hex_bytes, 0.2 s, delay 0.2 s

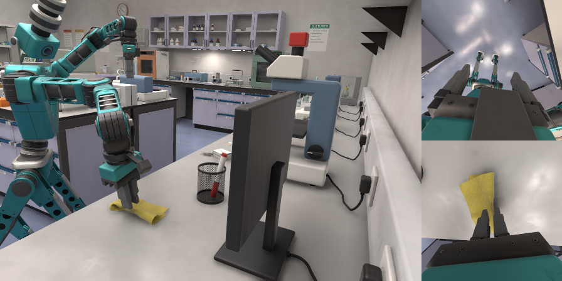R -189 350 642, 10 98 18, -45 21 -87, 14. L -354 72 1261, 0 100 0, 31 0 -95, 94. Camera 388, 1 27 96, 100 -5 0

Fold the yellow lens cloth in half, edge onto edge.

8D76FC8317A68C07F4DA2800801800800800800000
